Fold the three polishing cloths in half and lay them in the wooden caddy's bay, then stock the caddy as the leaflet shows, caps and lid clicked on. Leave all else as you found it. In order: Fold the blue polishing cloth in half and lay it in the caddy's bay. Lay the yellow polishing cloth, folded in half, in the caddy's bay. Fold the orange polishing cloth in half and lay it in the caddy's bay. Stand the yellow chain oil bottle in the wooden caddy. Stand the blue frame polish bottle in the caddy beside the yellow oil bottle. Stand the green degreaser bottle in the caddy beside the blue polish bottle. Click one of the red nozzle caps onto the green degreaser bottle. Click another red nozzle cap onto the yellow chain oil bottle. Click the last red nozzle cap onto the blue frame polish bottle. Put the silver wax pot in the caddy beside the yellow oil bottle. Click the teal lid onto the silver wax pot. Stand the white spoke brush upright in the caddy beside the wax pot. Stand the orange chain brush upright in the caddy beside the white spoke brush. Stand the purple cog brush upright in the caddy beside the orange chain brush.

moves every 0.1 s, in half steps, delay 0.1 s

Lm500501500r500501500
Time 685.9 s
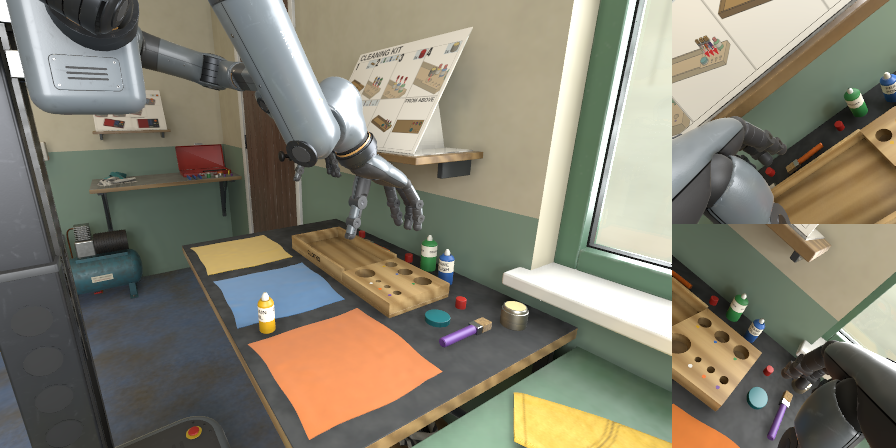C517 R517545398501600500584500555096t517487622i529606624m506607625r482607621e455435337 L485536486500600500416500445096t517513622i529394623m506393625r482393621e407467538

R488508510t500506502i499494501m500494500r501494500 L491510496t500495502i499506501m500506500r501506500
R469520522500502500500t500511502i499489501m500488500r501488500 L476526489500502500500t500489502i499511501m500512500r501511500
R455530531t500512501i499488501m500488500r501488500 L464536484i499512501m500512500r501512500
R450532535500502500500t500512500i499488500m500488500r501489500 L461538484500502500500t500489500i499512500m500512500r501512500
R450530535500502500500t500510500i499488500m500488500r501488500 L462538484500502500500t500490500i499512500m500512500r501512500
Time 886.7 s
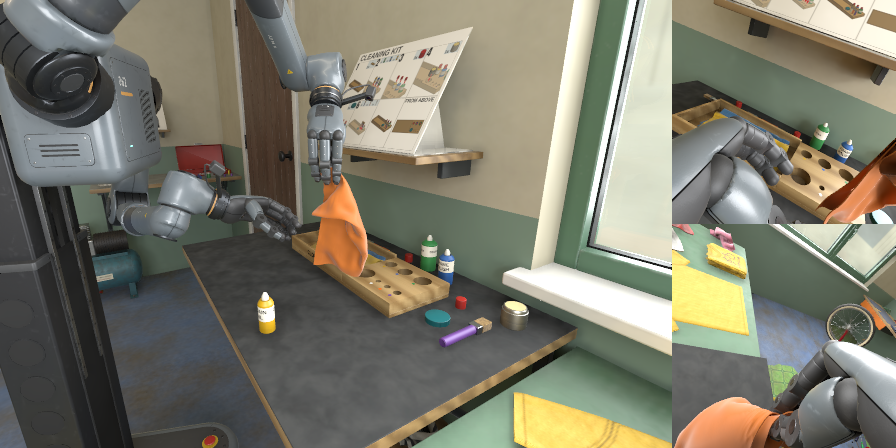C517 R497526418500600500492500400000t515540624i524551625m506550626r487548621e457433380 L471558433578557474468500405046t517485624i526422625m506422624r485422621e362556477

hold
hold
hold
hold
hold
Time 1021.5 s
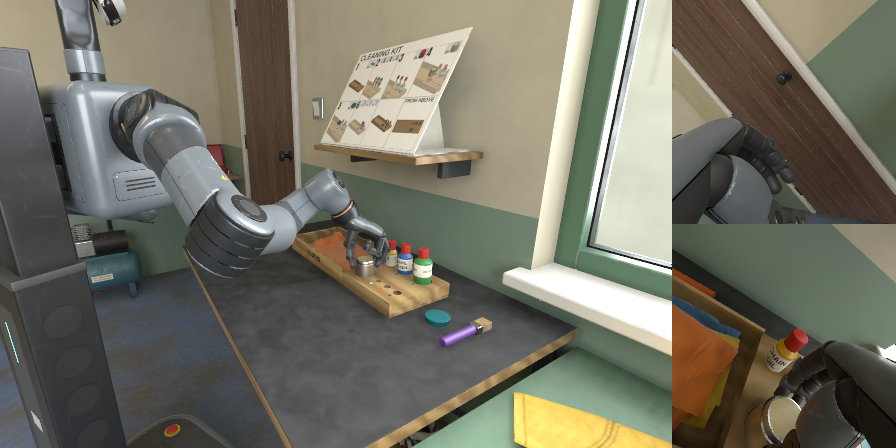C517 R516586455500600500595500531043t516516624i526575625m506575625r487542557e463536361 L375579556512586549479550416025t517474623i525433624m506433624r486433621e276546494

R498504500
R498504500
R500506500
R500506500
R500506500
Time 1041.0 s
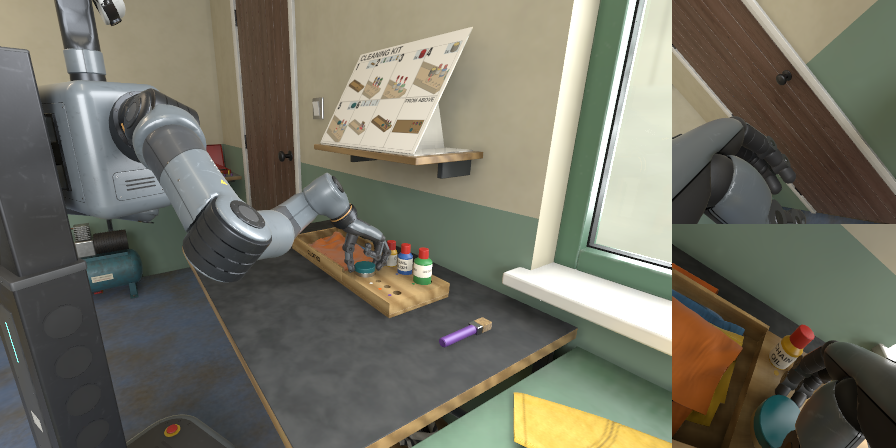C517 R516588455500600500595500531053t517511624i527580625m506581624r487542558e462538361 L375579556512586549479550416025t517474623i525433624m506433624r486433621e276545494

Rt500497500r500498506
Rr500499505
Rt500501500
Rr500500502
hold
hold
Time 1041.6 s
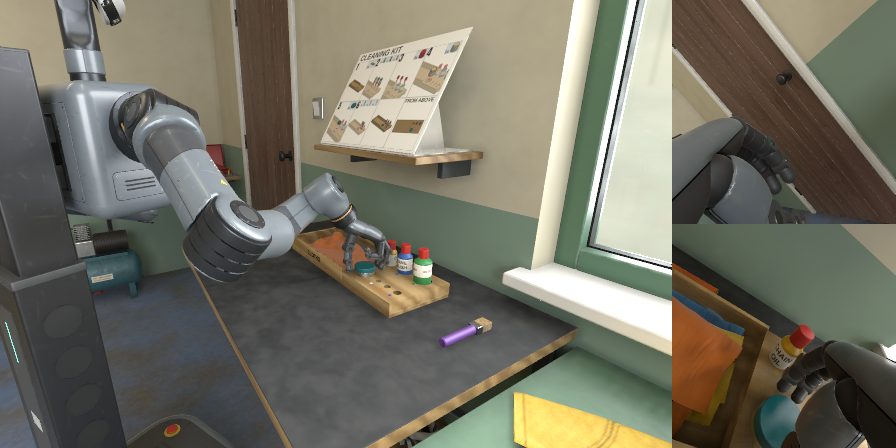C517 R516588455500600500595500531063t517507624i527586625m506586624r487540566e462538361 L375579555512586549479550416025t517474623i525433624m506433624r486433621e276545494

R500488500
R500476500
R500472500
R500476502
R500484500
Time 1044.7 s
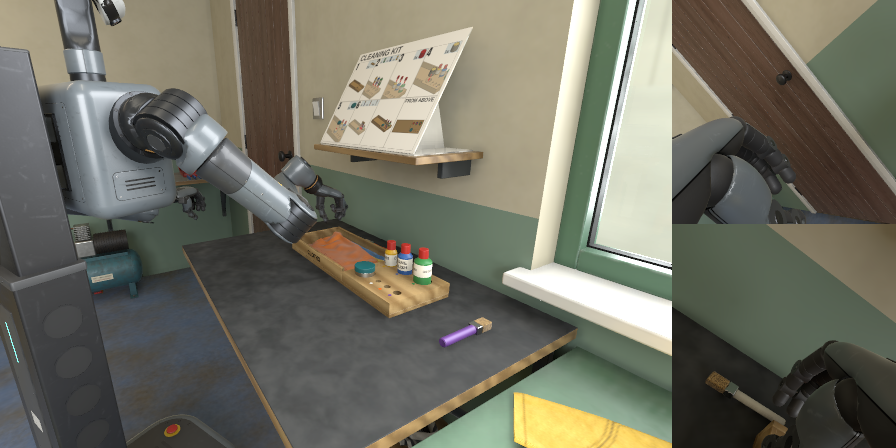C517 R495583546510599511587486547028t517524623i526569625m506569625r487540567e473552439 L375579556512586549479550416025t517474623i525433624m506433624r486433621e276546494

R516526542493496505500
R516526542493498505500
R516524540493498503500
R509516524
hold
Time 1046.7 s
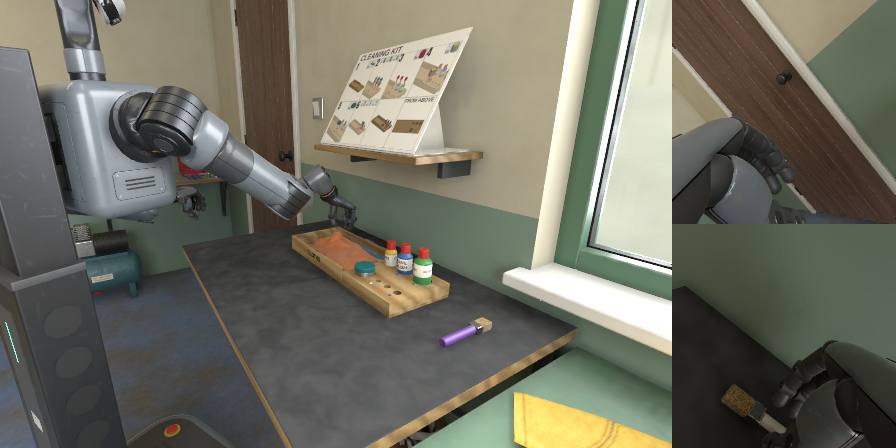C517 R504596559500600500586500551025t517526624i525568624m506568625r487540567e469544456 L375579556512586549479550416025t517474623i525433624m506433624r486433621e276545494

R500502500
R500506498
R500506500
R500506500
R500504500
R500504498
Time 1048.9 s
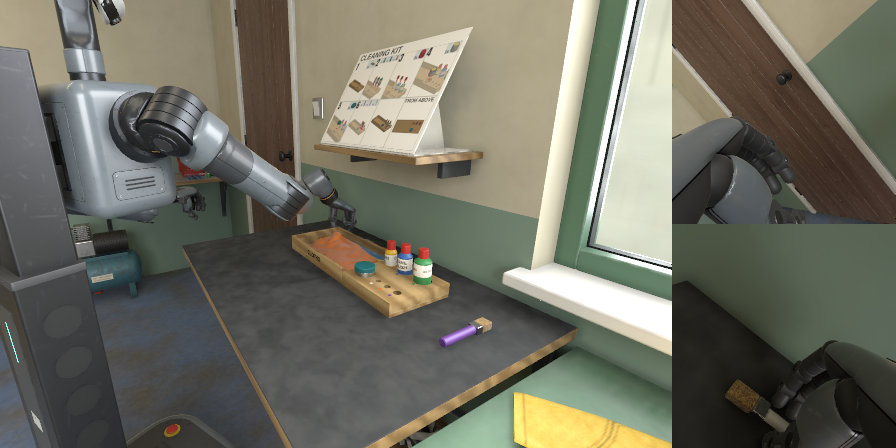C517 R503598559500600500586500551020t517529624i525566625m506565625r487540567e468545456 L375579556512586549479550416025t517474623i525433624m506433624r486433621e276545494

Rt500505500i500496500m500495500
R500500500t500505500i500496500m500495500
Rt500505500i500495500m500495500
Ri500495500m500499500
Rt500501499i500497500
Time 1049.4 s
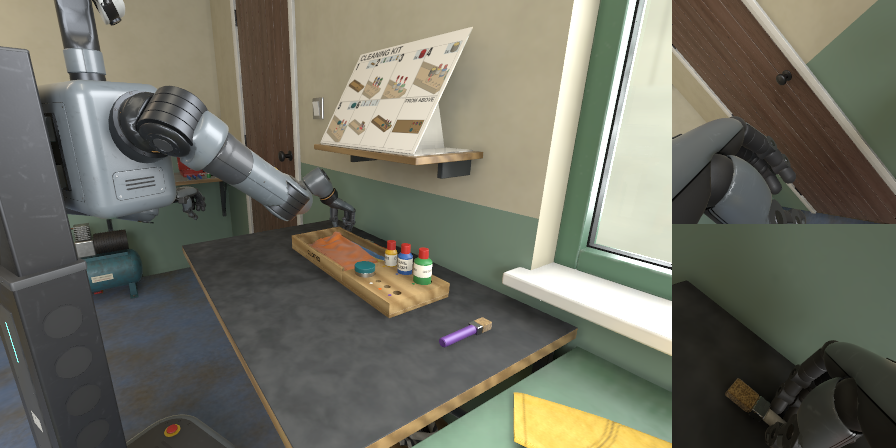C517 R503598559500600500586500551008t517535624i525560625m506559625r487540567e468545456 L375579556512586549479550416025t517474623i525433624m506433624r486433621e276545494

Rt501508497i500498499m500496498r500500499
Rt501515495i500495498m500492497r500500497
Rt502519493i499492497m500491496
Rr500500497
Rt502517494r500500497
R500498500m500491496r500500497
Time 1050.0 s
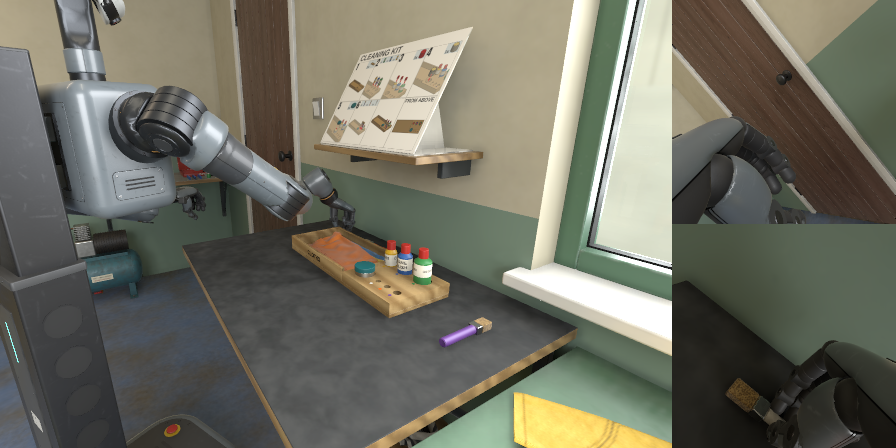C517 R503598559500600500586500551005t517537623i525559625m506558625r487540564e468545456 L375579555512586549479550416025t517474623i525433624m506433624r486433621e276545494

R500486500r500500497
R500474500
R498466498r500501497
R495464495502500498500t501512496i500494498m500494497
R486464487511502496500t501506498i500497498m500496498r500501499
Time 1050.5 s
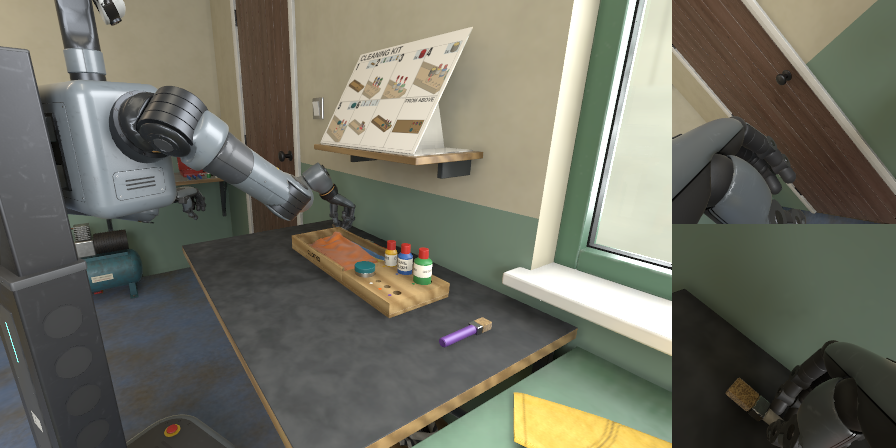C517 R503594558500600500586500551005t517537623i525559625m506557625r487540559e469544455 L375579556512586549479550416025t517474623i525433624m506433624r486433621e276545494

R481462476520504494500
R476458466524504493500i500497499r500500502
R476458460526506495500m500497499r500500503
R476464450528506502500t500504499i500499500
R480470441529504508500t500503499e508528412
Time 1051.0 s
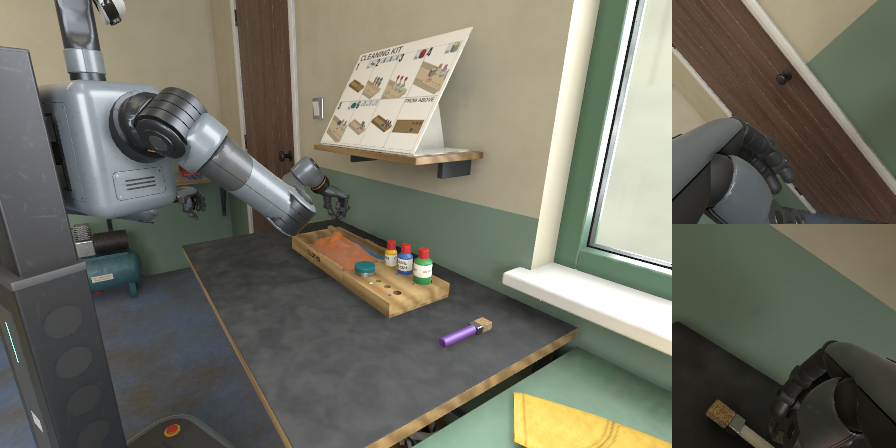C517 R498583552505598518587487547000t518542622i524556623m506554623r487541560e472551441 L375579555512586549479550416025t517474623i525433624m506433624r486433621e276545494

R485480446523502509500t499498502i500499501m500498501r500499506
R494490470t499498502m500497501
R499498494502500502500t499499502i500497501
Rt500501500i500496500
Rt500502499i500499499
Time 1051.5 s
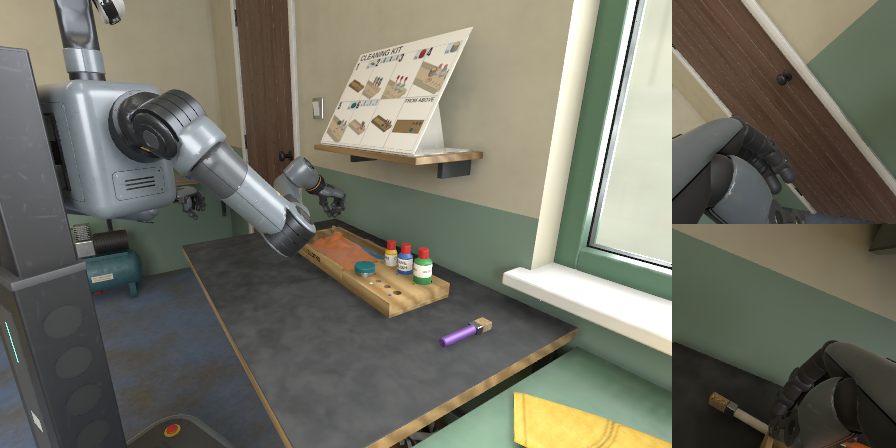C517 R495578542501594533589483543000t517541624i524556625m506552625r487540566e473556427 L375579555512586549479550416025t517474623i525433624m506433624r486433621e276545494

Rt501509497i500496498m500495498r500500498
Rt502514495i500494498m500493497r500500497
R499504514496500499500t501509497i500497499m500497498r500500498
R501510535491502496500t500495500i501505500m500508500r500500501
R501514545489502496500t500484501i501512500m500517501r500500502
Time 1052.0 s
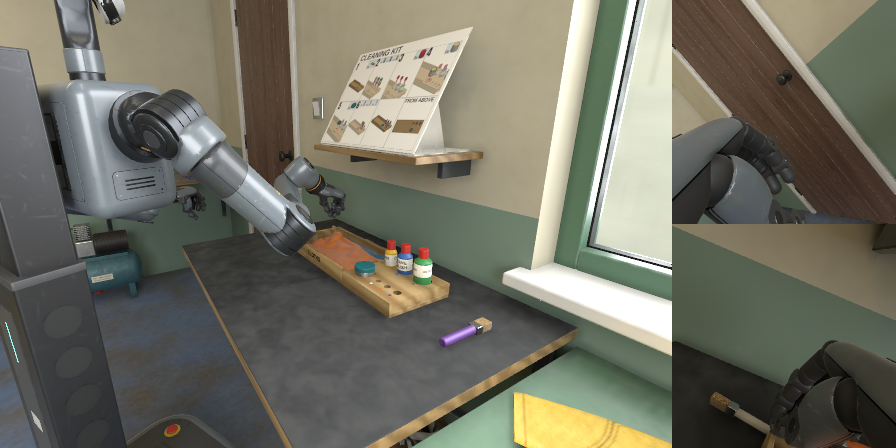C517 R495578543501595533589484543000t517544623i524554624m506550624r487540564e473555428 L375579555512586549479550416025t517474623i525433624m506433624r486433621e276545494

R500514547489502496500t500481501i501513501m500515501r500500502
R500512547489502496500i501510501m500511501
R501512545489500496500m500505500
R500516539486502497500t500498500
R503518535486502499500
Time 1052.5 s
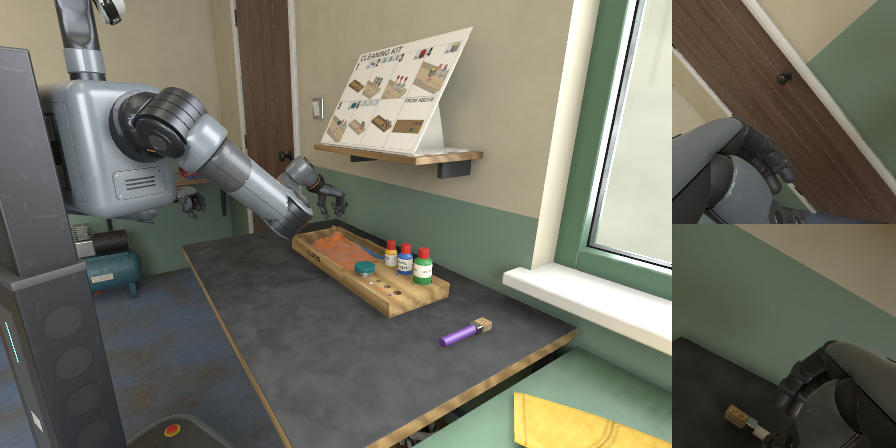C517 R495582556506598521589486544027t517525624i525568625m506568625r487540566e470551445 L375579555512586549479550416025t517474623i525433624m506433624r486433621e276545494

R504520529485502501500
R504524521487504503500
R505526517487504503500
R505526517485504503500
R503518513489504502500
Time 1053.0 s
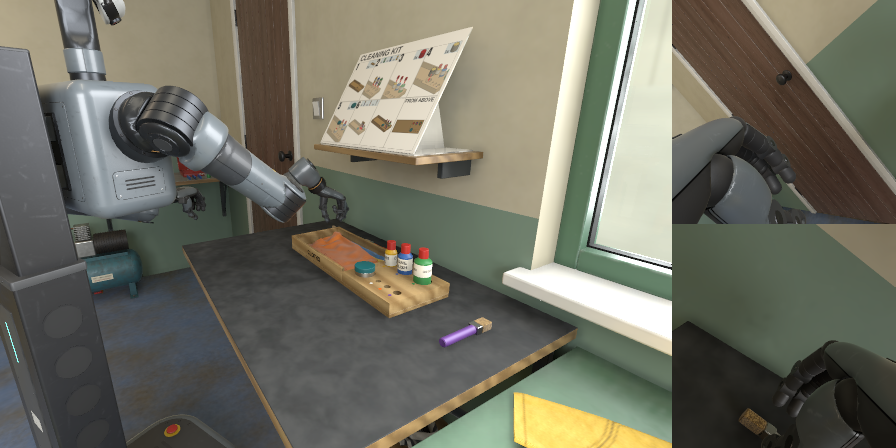C517 R496589563504600507590493542028t517524624i525569625m506569625r487540566e465545458 L375579556512586549479550416025t517474623i525433624m506433624r486433621e276545494

R501506504496502501500
hold
hold
hold
hold
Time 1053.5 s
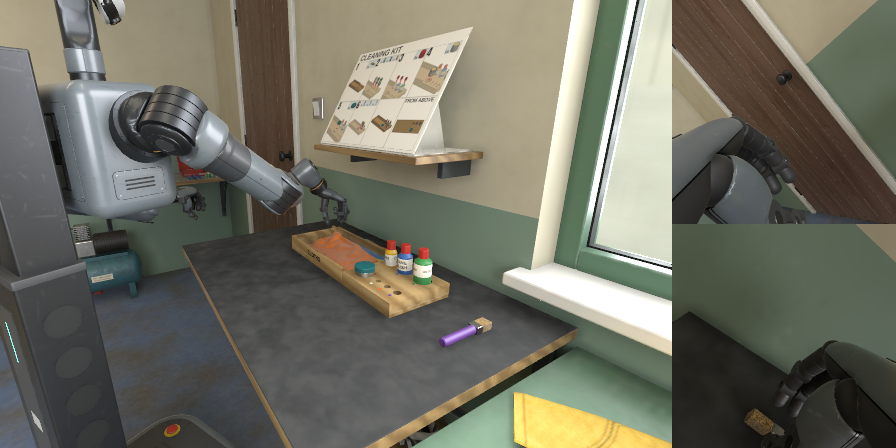C517 R497591564503600502591497541028t517524624i525569625m506569625r487540566e463543462 L375579555512586549479550416025t517474623i525433624m506433624r486433621e276545494

R502512500500500502500t500502500i500498500m500499500
R504520501497500504500t500506499i500496499m500497499
R504524503497502504500t500502500i500498500m500497500
R503522505
R502516502500500502500i500501500
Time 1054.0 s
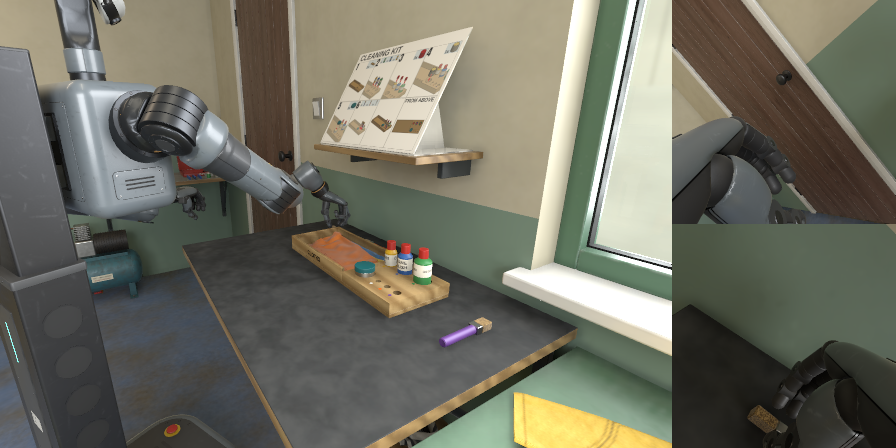C517 R497594564501600500591499540022t517528623i525566625m506567624r487540566e462543464 L375579555512586549479550416025t517474623i525433624m506433624r486433621e276545494

R502510500
R500508500
R500508500
hold
R500502500
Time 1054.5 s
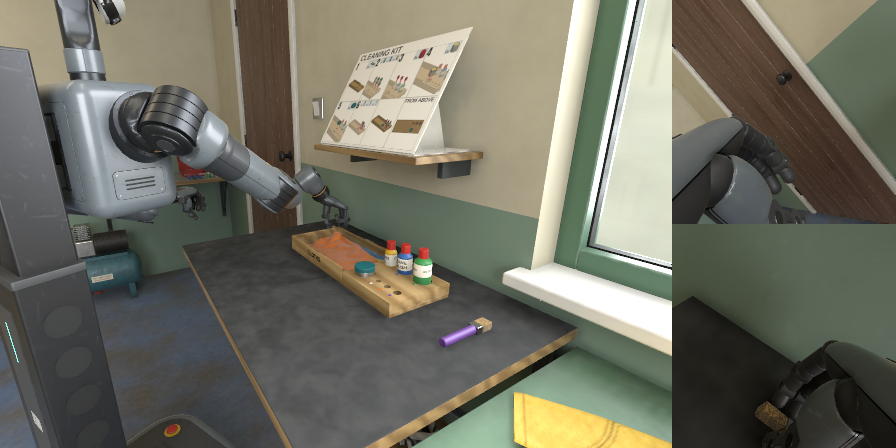C517 R498598565500600500591500540023t517527624i525567625m506566625r487540566e461542465 L375579555512586549479550416025t517474623i525433624m506433624r486433621e276545494

hold
hold
Rt500503500i500497500m500497500
Rt500505500i500495500m500495500
Rt500505500i500495500m500495500
Rt500505500i500495500m500494500
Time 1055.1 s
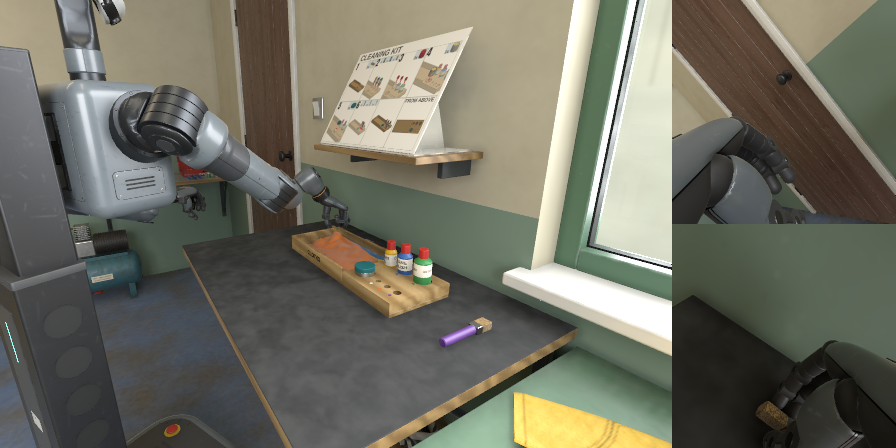C517 R498598565500600500591500540018t517529624i525564625m506564625r487540566e460542465 L375579556512586549479550416025t517474623i525433624m506433624r486433621e276545494

Rt500505500i500495500m500494500
Rt500505500i499495500m500494500
Rt500500499i499494500m500500499
Rt500506498i500497499m500497498
Rt501514495i500495497m500493496r500500498
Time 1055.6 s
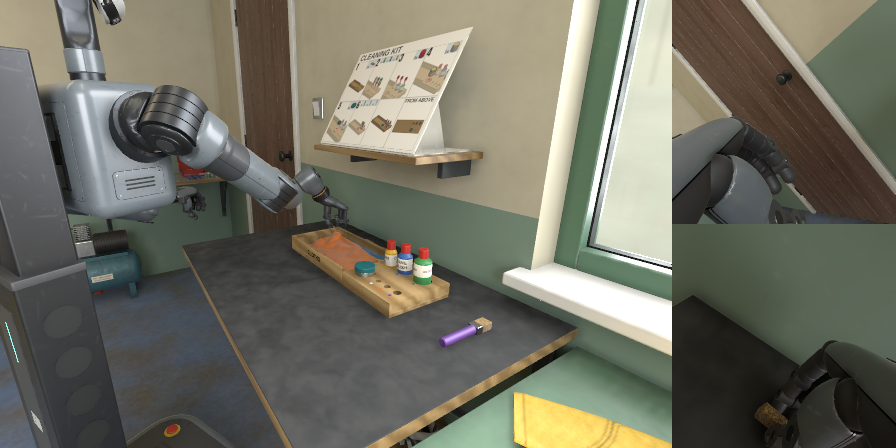C517 R498598565500600500591500540009t517533624i524558625m506558625r487540566e461542465 L375579556512586549479550416025t517474623i525433624m506433624r486433621e276545494

Rt503522492i499493496m500490495r500500497
Rt503522492i499491496m500489495
Rr500500497
Rr500500497
hold
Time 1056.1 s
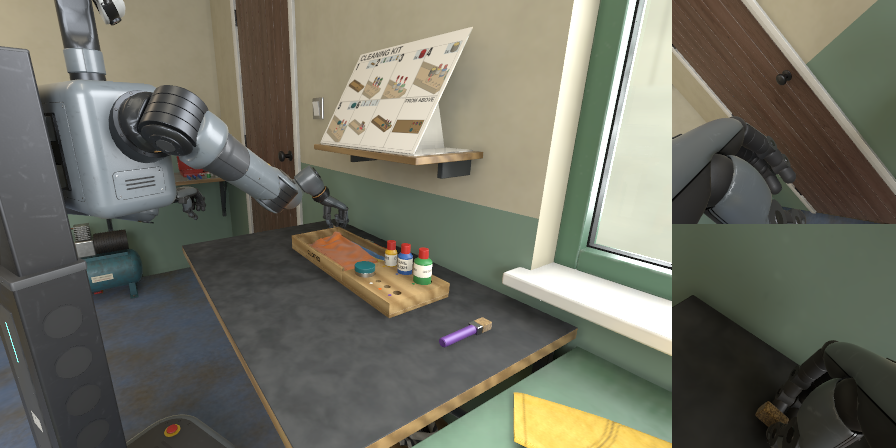C517 R498598565500600500591500540006t517535623i524558624m506557624r487540563e460542465 L375579556512586549479550416025t517474623i525433624m506433624r486433621e276545494

Rr500500497
hold
R500494500
R500488500r500501498
R500482500
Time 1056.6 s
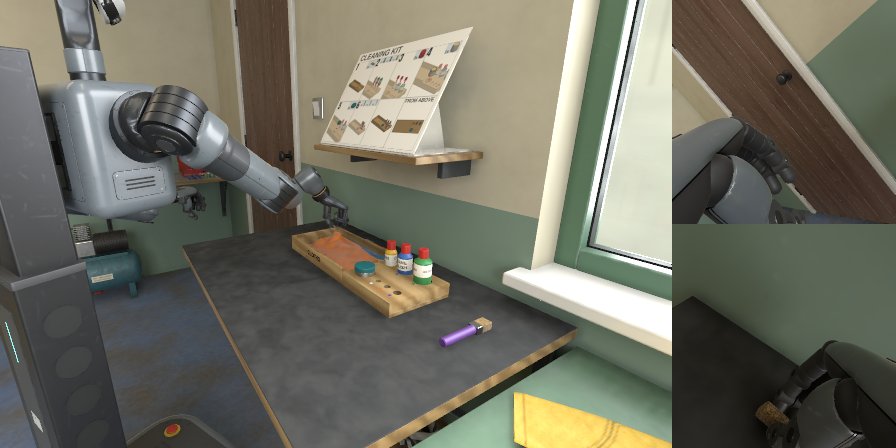C517 R498597565500600500591500540006t517535623i524558624m506557624r487540559e461542465 L375579556512586549479550416025t517474623i525433624m506433624r486433621e276545494

R500478500
R500476498r500501499
R502474500
R502484500
Re506494501
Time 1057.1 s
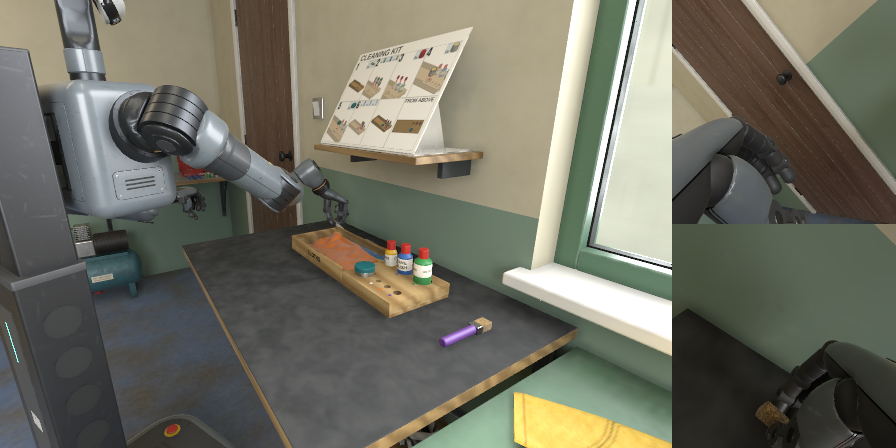C517 R498591565500600500591500540006t517535623i524558624m506557624r487542557e462542464 L375579556512586549479550416025t517474623i525433624m506433624r486433621e276545494

hold
hold
R498484498503500496500
R497468495506498491500
R494464491508496489500
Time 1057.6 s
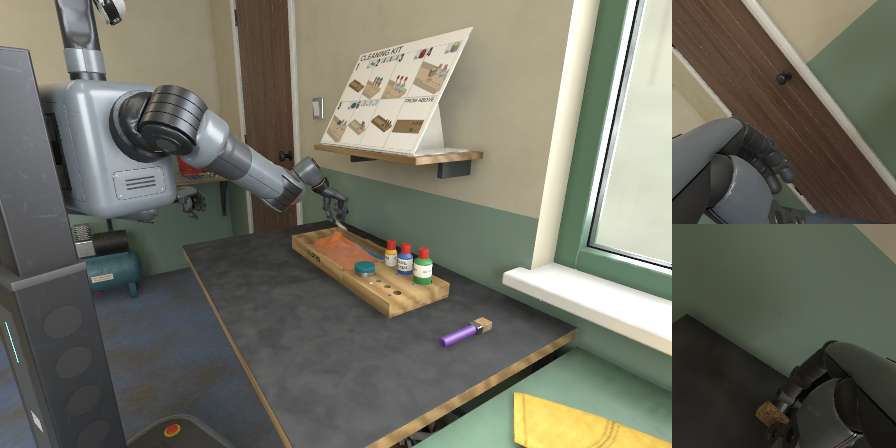C517 R498589565502600502591497541006t517535623i524558624m506557625r487542557e463541464 L375579556512586549479550416025t517474623i525433624m506433624r486433621e276545494

R491466486510496492500
R487466475511498494500
R481466463515498495500
R479468453519500498500
R480470447520500500500e521530429
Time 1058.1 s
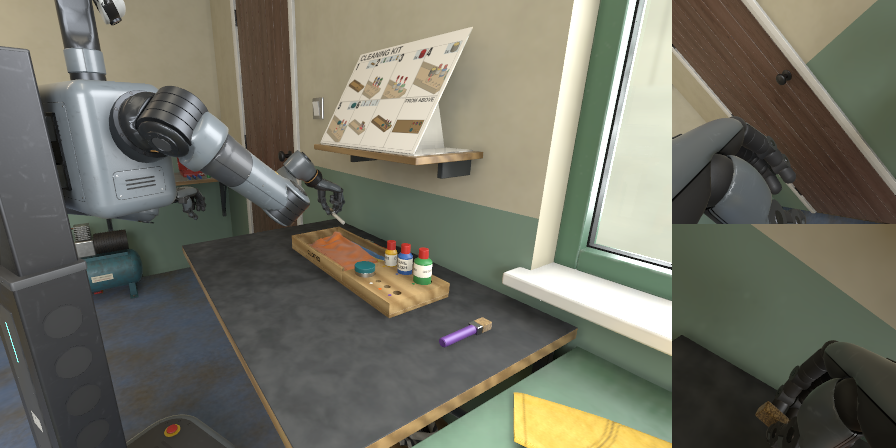C517 R494579559509599514590486542006t517535623i524558624m506557624r487542557e468547453 L375579556512587549479550416025t517474623i525433624m506433624r486433621e276545494

R483474443523500507500e521528421
R486478438524498511500
R488478432526498512500
R488476432526500512500
R488476432526500514500
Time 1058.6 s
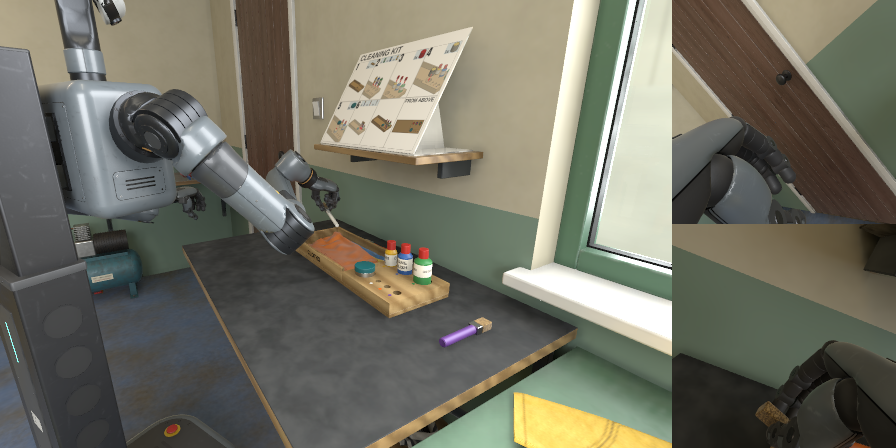C517 R489572542503593537590482539006t517535623i524558624m506557624r487542557e472556430 L375579556512586549479550416025t517474623i525433624m506433624r486433621e276545494

R488478432526498514500
R488480432526498512500e485512403
R490480430526500512500e480506402
R499482428526502514500e472502400
R508484424526504514500
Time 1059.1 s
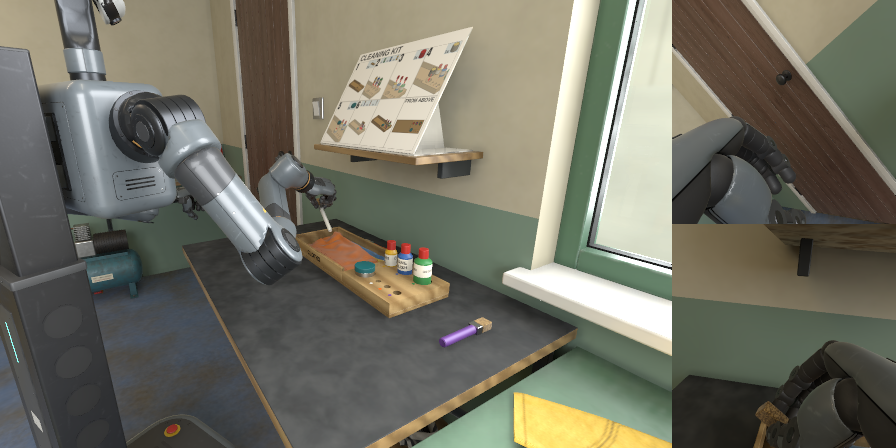C517 R486565524492580559592483535006t517535623i524558624m506557624r487542557e468560404 L375579556512586549479550416025t517474623i525433624m506433624r486433621e276545494

R515488417524506513500
R520490414523506515500
R522490413525506515500
R524490413525508515500
R524490415523508515500
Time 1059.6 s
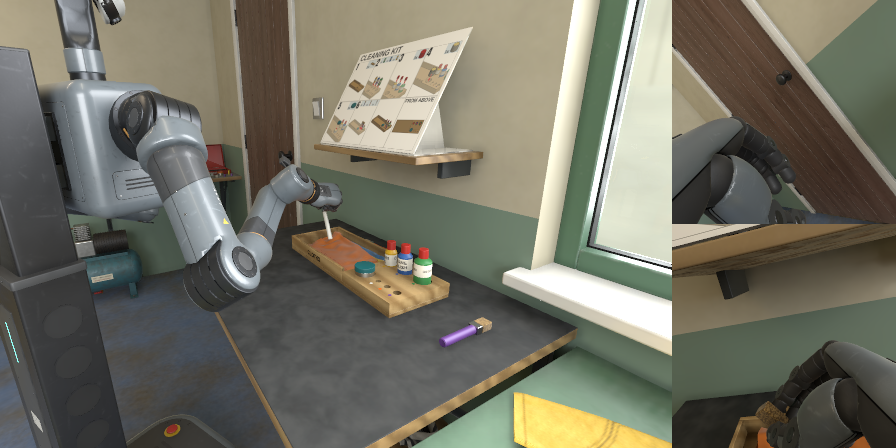C517 R490561502486562577596488527006t517535623i524558624m506557624r487542557e454558375 L375579555512586549479550416025t517474623i525433624m506433624r486433621e276545494

R524490415524506513500
R522492415524506513500
R522492415523508515500
R524492415525508515500
R527494418524508513500
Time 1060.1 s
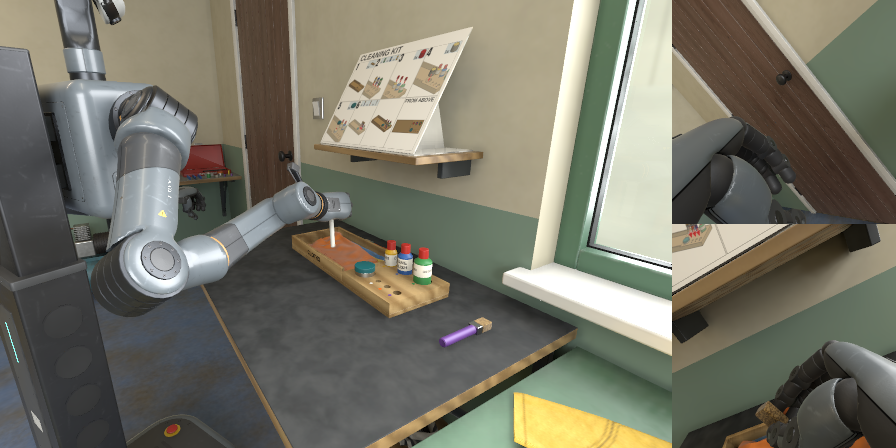C517 R496558478484541590598497519006t517535623i524558624m506557624r487542557e434548355 L375579555512586549479550416025t517474623i525433624m506433624r486433621e276545494

R532498425521506506500
R537504432520506502500
R540508437520506500500
R544508438521508498500
R544508438519508498500
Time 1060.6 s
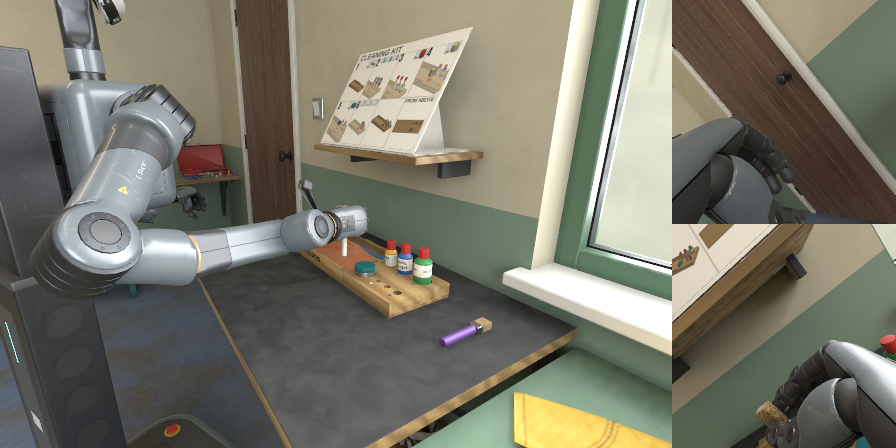C517 R505557459488521597599497513006t517535623i524558624m506557624r487542557e425536346 L375579556512586549479550416025t517474623i525433624m506433624r486433621e276545494

R543510442519506498500e498496498
R542510445519506498500e502506502
R541512451517506497500
R536516465511504498500
R530518482
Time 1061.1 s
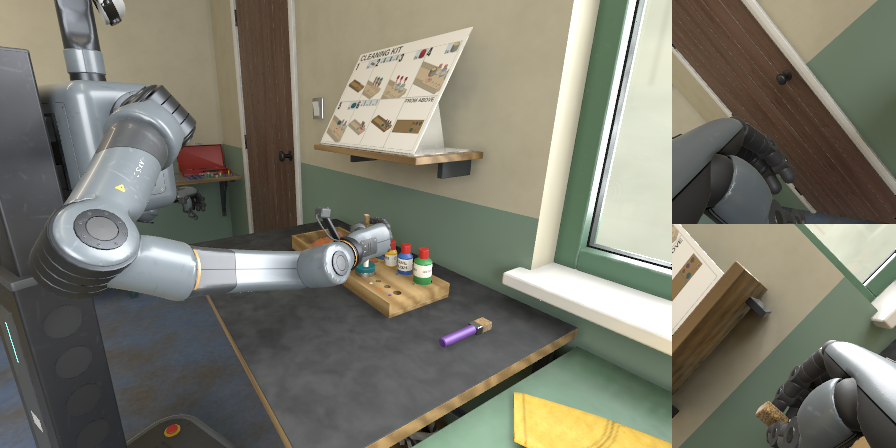C517 R517559444494505600600493506006t517535623i524558624m506557624r487542557e425536346 L375579555512586549479550416025t517474623i525433624m506433624r486433621e276545494

R528522492
R526522495
R515512497
hold
hold
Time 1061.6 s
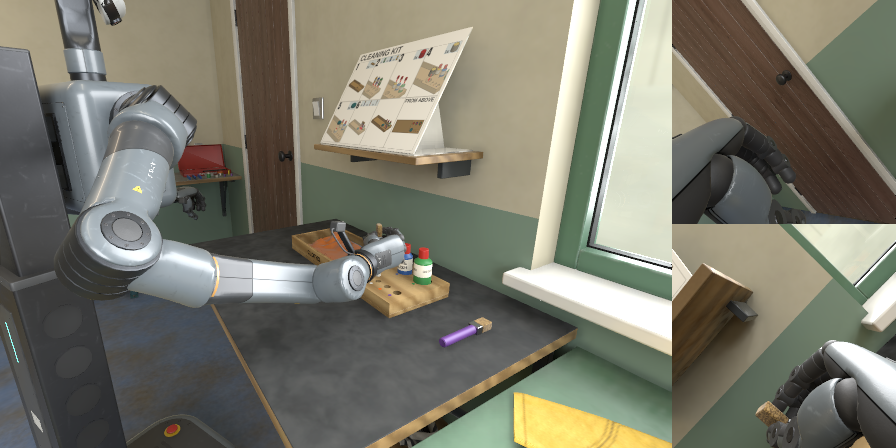C517 R523564441494504600600493506006t517535623i524558624m506557624r487542557e431537347 L375579555512586549479550416025t517474623i525433624m506433624r486433621e276545494

hold
R500502500
R502504502
R500506502
R500506502
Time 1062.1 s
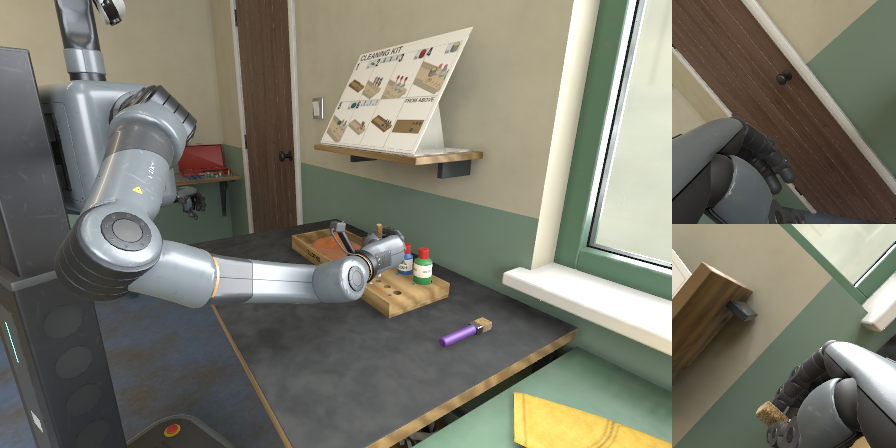C517 R523564442494504600600493506006t517535623i524558624m506557624r487542557e431537347 L375579555512586549479550416025t517474623i525433624m506433624r486433621e276545494

R500508500
R500508500
R500506500
R500506500
R500506500
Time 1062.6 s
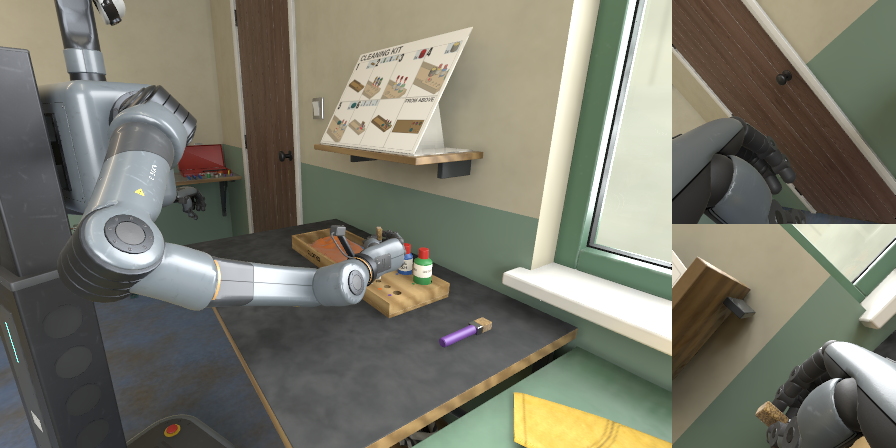C517 R523566442494504600600493506006t517535623i524558624m506557624r487542557e431538348 L375579555512586549479550416025t517474623i525433624m506433624r486433621e276545494

R500504500
R500502500
R500502500
R500504500
R500504500
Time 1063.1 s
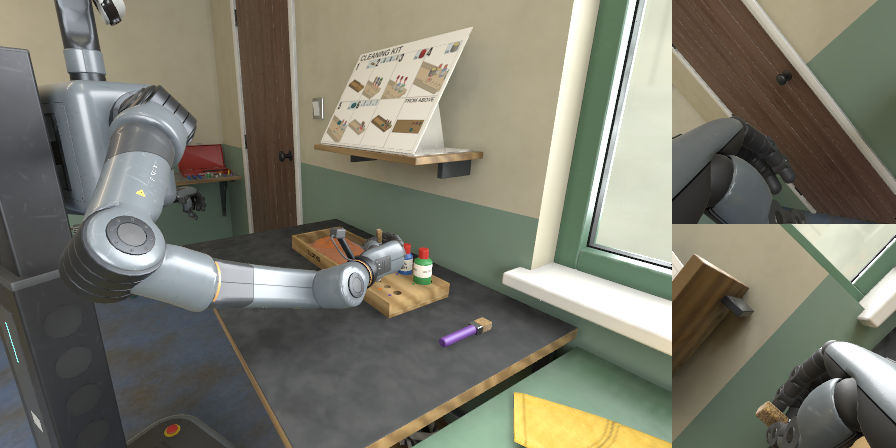C517 R523567442495504600600493506006t517535623i524558624m506557624r487542557e432538348 L375579555512586549479550416025t517474623i525433624m506433624r486433621e276545494

R500504500
R500504500
R500506500
R500508500
R500508500
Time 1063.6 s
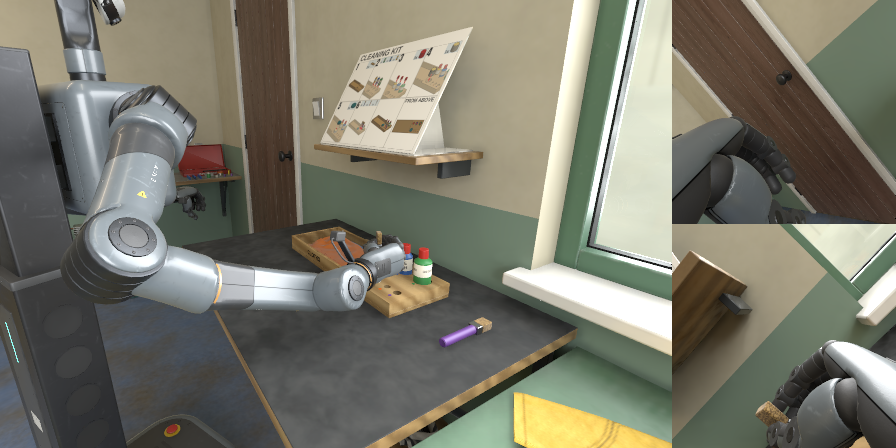C517 R523569442495504600600493506006t517535623i524558624m506557624r487542557e432539348 L375579555512586549479550416025t517474623i525433624m506433624r486433621e276545494

R498508500
R498510500
R500510500
R500510500
R500508500
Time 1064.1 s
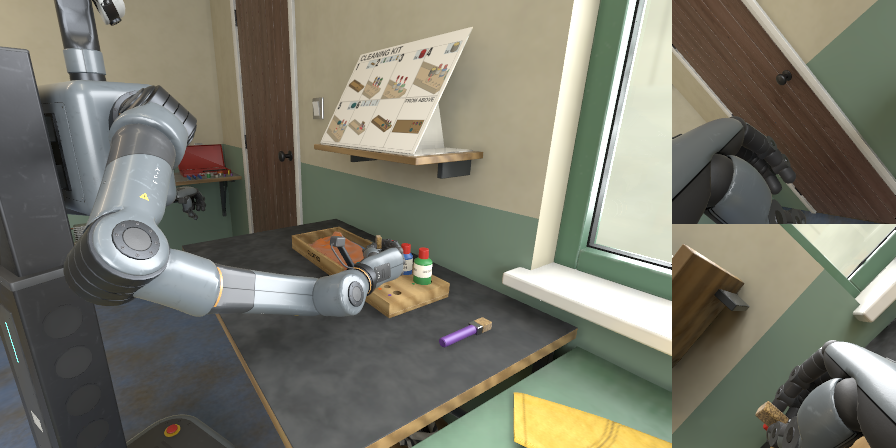C517 R523571442494504600600493506006t517535623i524558624m506557624r487542557e432540349 L375579555512586549479550416025t517474623i525433624m506433624r486433621e276545494

R500506500
R500506500
R500506500
R500504502t503520493i499489496r500501499
R500502502
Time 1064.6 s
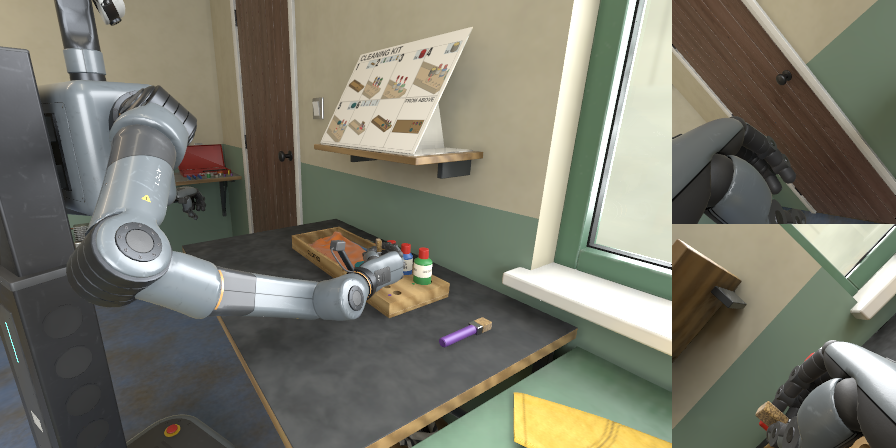C517 R523573442495504600600493506006t517535623i524558624m506557624r487542557e432541350 L375579555512586549479550416025t517474623i525433624m506433624r486433621e276545494

R500502500
R500504500
R500504500
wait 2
R500500500
hold
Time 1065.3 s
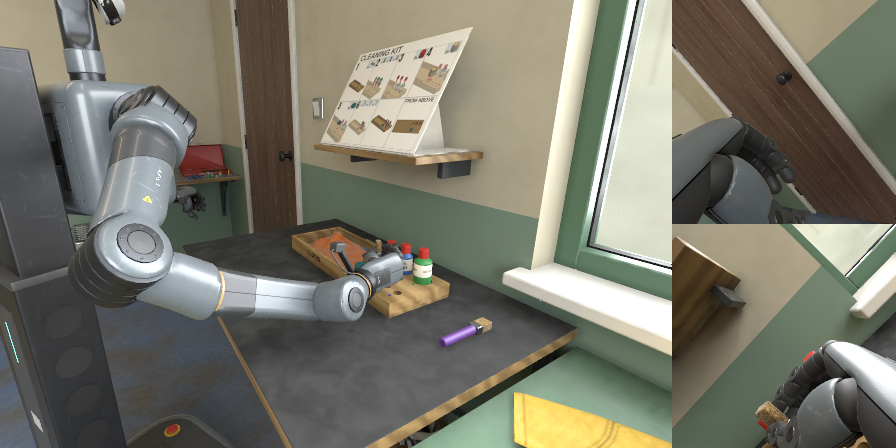C517 R523574442495504600600493506006t517535623i524558624m506557624r486543556e433541350 L375579555512586549479550416025t517474623i525433624m506433624r486433621e276545494

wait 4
Rt501510497i500495498m500495498
Rt501500500i500499500m500499500
Rt500499500i500501500m500501500
Rt500499500i500502500m500502500
Rt500499500i500502500m500502500
Rt500498500i500503500m500503500
Rt500492500i501508500m500509500r500498504
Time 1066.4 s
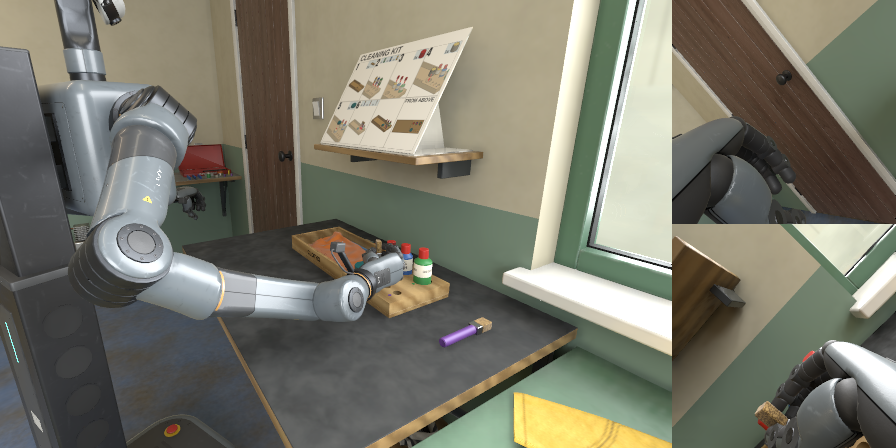C517 R523574442495504600600493506011t517533624i525561625m506560625r486543556e432541350 L375579555512586549479550416025t517474623i525433624m506433624r486433621e276545494

Rt500487500i501513500m500514500r500497506
Rt500487500i501512500m500513500r500498507
Ri501508500r500499506
Rr500500504
Rr500500503
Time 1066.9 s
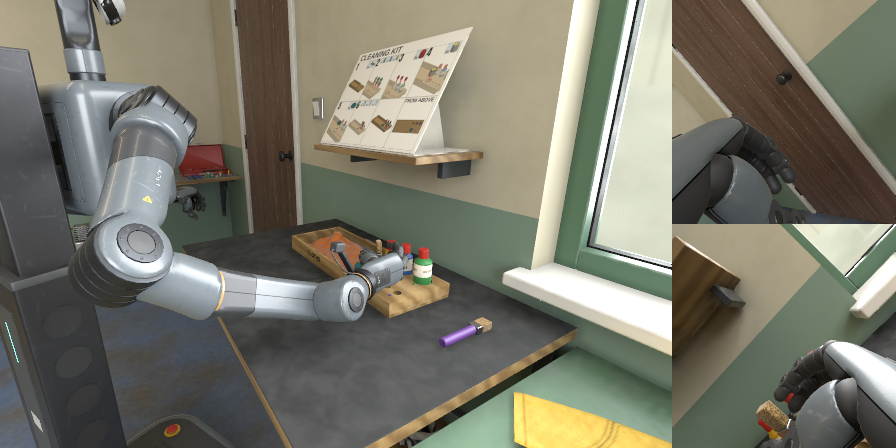C517 R523574442495504600600493506040t517518624i526575625m506575625r487540564e432541350 L375579555512586549479550416025t517474623i525433624m506433624r486433621e276545494

hold
hold
hold
hold
R499482496t500502500m500499500
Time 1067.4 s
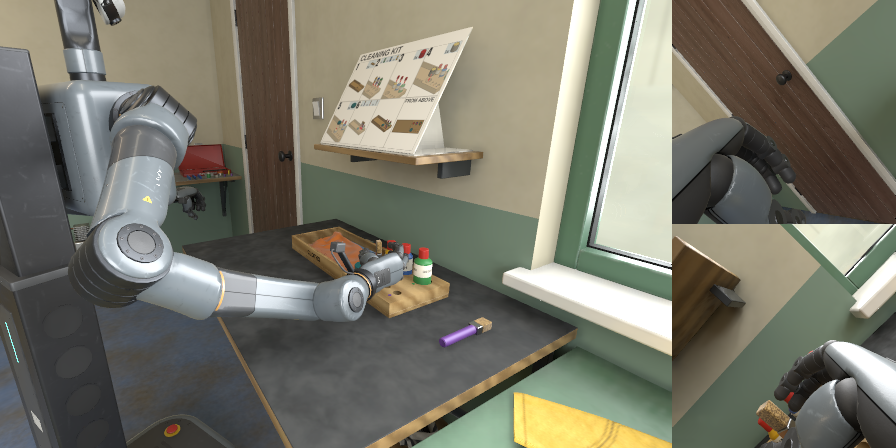C517 R523574442495504600600493506042t517517624i526576625m506576625r487540567e432541350 L375579555512586549479550416025t517474623i525433624m506433624r486433621e276545494

R500466492t500506499i500498500m500497499r500500499
R500458492t500501500m500499500r500500501
R501456494502500502500i500499500r500500501
R500452500501500504500t500498500
R499446504501500506500
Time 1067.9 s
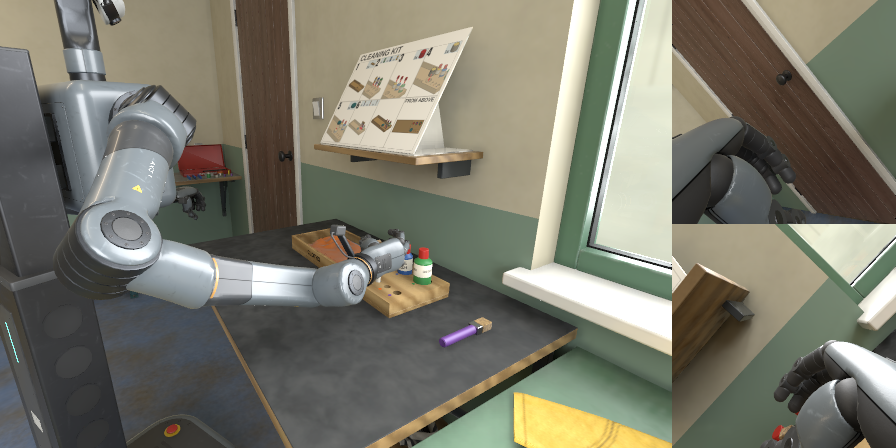C517 R523564440494504600600494506038t517519624i526574625m506574625r487540567e431536347 L375579555512586549479550416025t517474623i525433624m506433624r486433621e276545494

R498442510500500508500
R494446517498500508500
R484460538491498504500
R474478558482494500500
R465490572476492497500
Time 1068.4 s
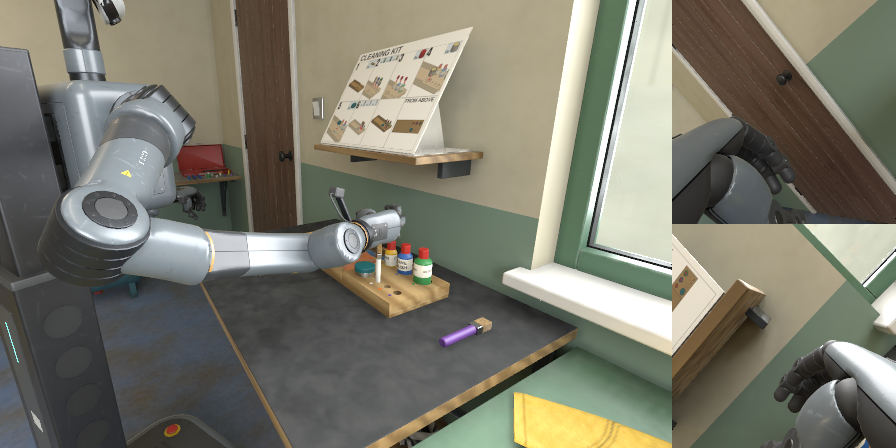C517 R520551447493508599600500507039t517519623i526574625m506574625r487540567e430531344 L375579555512586549479550416025t517474623i525433624m506433624r486433621e276545494

R461496580474492497500r500500499
R461496580474492497500
R461498578474490497500
R469504569475492493500
R477512561474492488500
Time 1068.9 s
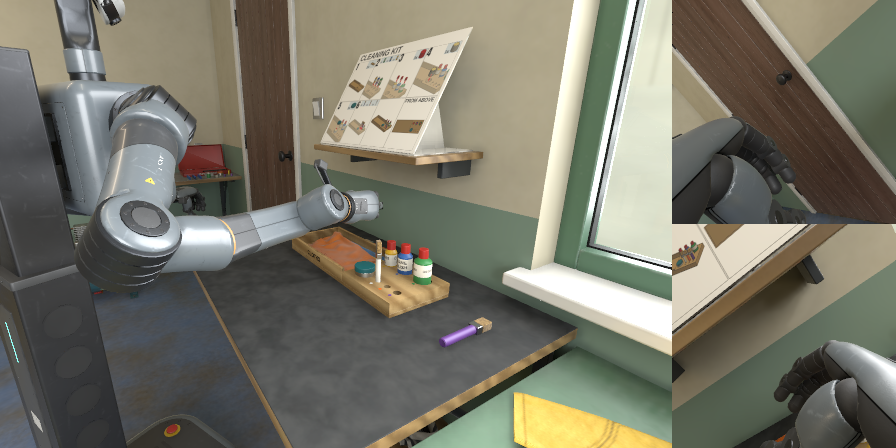C517 R510552468486532593599500515039t517519623i526574625m506574625r487540566e437534347 L375579555512586549479550416025t517474623i525433624m506433624r486433621e276545494

R481516553474492486500e552506523
R484518550472492486500
R486520548473494484500
R486520548473492484500
R486520548475492485500
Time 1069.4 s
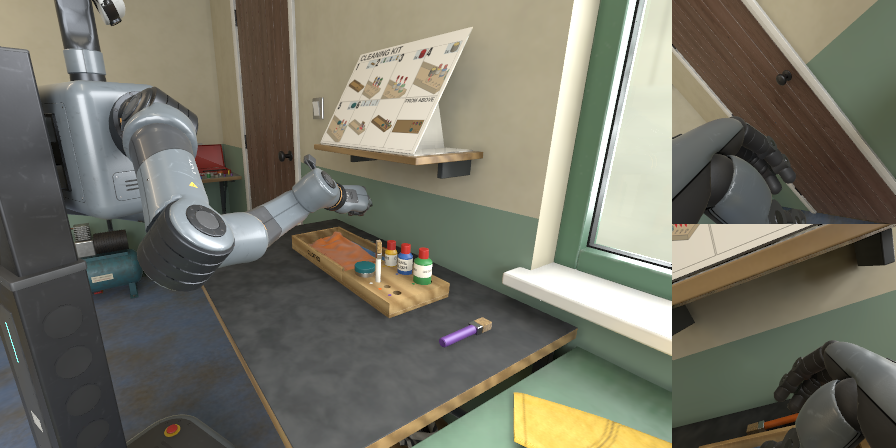C517 R505557482486557581597491523039t517519623i526574625m506574625r487540566e451537354 L375579555512586549479550416025t517474623i525433624m506433624r486433621e276546494

R486520548475492485500
R486520548473494484500
R488520549473494484500
R493522552475492485500
R501524553475492485500
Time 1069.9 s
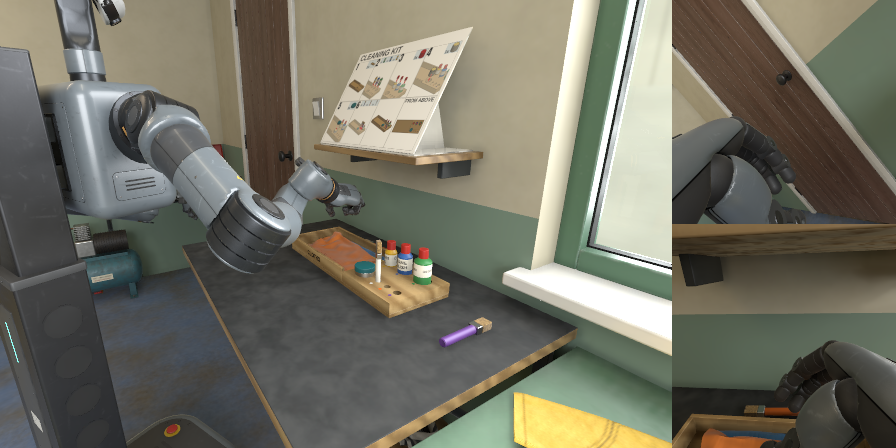C517 R502564495492577563593484532039t517519623i526574625m506574625r487540566e468537366 L375579555512586549479550416025t517474623i525433624m506433624r486433621e276546494

R514528558473494484500
R526532561475494485500e550500582
R534536564475494483500e541506586
R534536564475494483500
R534534564475494483500
